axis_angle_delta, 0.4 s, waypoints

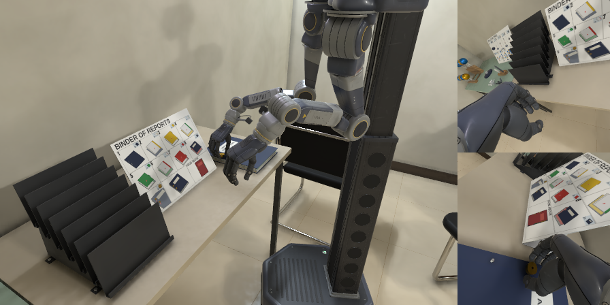R 459 -205 43, 0 0 -100, 69 73 0, 31, tips 15 24 124, 22 69 125, 4 70 125, -13 70 122, -28 73 110. L 343 301 241, 0 0 -100, -97 -26 0, 20, tips 15 -29 124, 21 -64 126, 4 -64 125, -12 -65 122, -28 -67 109. Base. Camera 296 1095 739, 9 -88 -47, -100 -10 -1

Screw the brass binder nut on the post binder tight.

right position: 0.0 -0.1 0.0; rotation: 0.00 0.01 1.00 24.8; gripper: 3.1; thumb: 0.0 -0.1 0.0; middle: 0.0 0.0 0.0; ring: 0.0 0.0 0.0; little: 0.0 0.0 0.0
left position: 0.0 -0.1 0.0; gripper: 1.9; thumb: 0.0 0.0 0.0; index: 0.0 0.0 0.0; middle: 0.0 0.0 0.0; little: 0.0 0.0 0.0
base: 0.0 0.0 0.0
